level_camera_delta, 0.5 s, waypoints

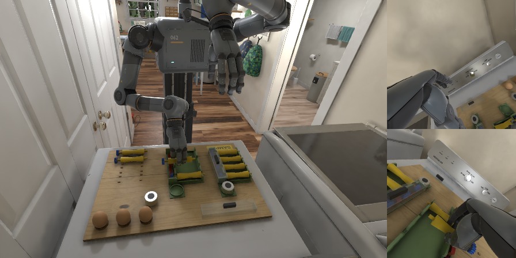R -27 545 599, 0 100 1, 19 1 -98, 14, tips 16 31 123, 25 61 125, 6 62 124, -13 42 56. L 78 187 529, 0 100 0, -27 0 96, 96, tips 17 13 122, 29 -106 123, 6 -107 125, -18 -107 121. Base. Camera 1546, 3 55 83, 100 -5 0

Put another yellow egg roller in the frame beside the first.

R531510501500499499487t501514496i499492497m500494498r500500500 L500500500 B500500500
